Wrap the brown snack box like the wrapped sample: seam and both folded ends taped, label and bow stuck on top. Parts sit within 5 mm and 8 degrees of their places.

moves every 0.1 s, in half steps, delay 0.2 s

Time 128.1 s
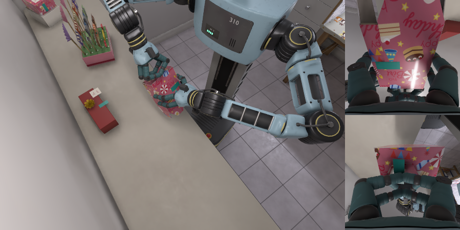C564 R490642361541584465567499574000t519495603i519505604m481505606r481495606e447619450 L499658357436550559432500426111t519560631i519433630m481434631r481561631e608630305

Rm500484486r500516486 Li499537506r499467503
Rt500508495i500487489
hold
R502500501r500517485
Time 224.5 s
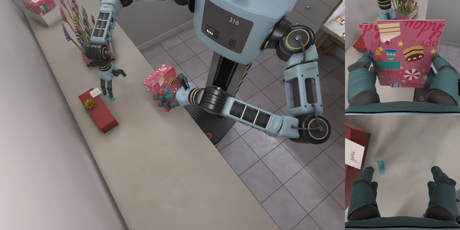C564 R429696392502600503541497591112t519434631i519566631m481566631r481434631e448626464 L500658357438555555567500575111t519561631i519433630m481435631r481561631e608640308

R501530496
hold
hold
hold
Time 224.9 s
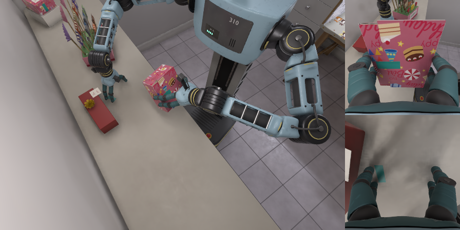C564 R429704391501600502542498591112t519434631i519566631m481566631r481434631e448629461 L500658357438555555567500575111t519561631i519433630m481435631r481561631e608640308

hold
R503498505
R504500507
R507500512
R509500517
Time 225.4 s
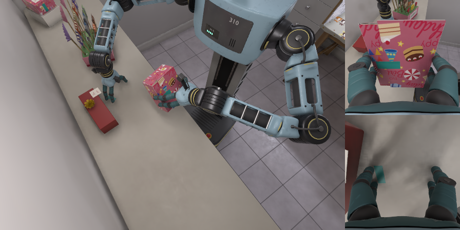C564 R429704391501600502542498591112t519434631i519566631m481566631r481434631e448629461 L500658357438555555567500575111t519561631i519433630m481435631r481561631e608640308

R511498520
R511498520
R510498516
hold
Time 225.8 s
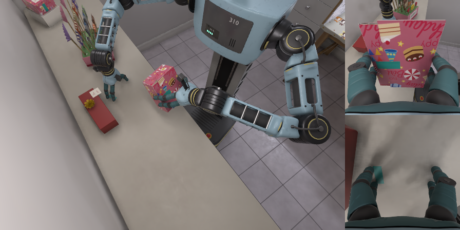C564 R430704393501600501542498591112t519434631i519566631m481566631r481434631e449629464 L500658357438555555567500575111t519561631i519433630m481435631r481561631e608640308

hold
hold
hold
R510498509502506501500
R518498518502512501500
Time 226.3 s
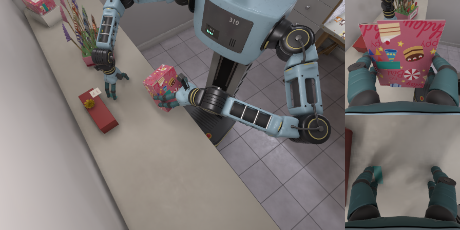C564 R431704395501600501542498591112t519434631i519566631m481566631r481434631e449628465 L500658357438555555567500575111t519561631i519433630m481435631r481561631e608640308

R526500524500516500500
R530500526500518500500
R530500526500520500500
R530498526500520500500
